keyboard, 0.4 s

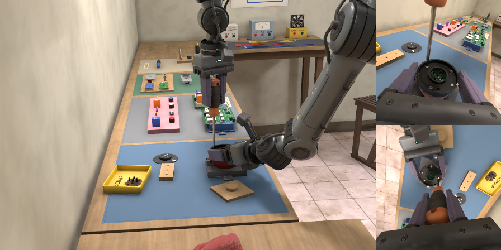R 55 341 1158, -1 100 1, -86 -1 -51, 33. L 86 486 1154, -48 31 82, 86 -1 51, 81. Base. Camera 544, -1 33 94, 100 4 0

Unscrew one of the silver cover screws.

R> r3 q15 x13 L> x9
